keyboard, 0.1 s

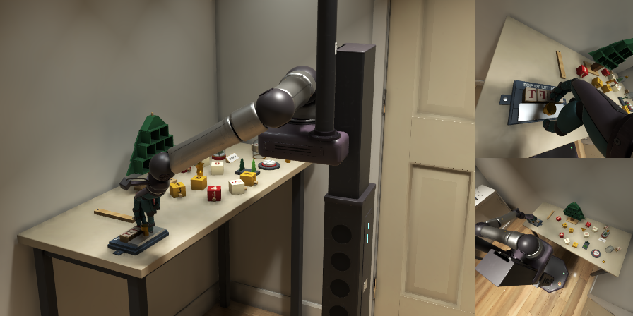R -279 801 1838, 0 100 -1, -51 1 86, 49, tips 15 15 124, 24 79 125, 7 80 126, -10 40 66, -22 39 59. Base. Camera 863, 0 31 95, 100 1 0

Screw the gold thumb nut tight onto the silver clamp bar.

> r16 k1 q1 j1 z11
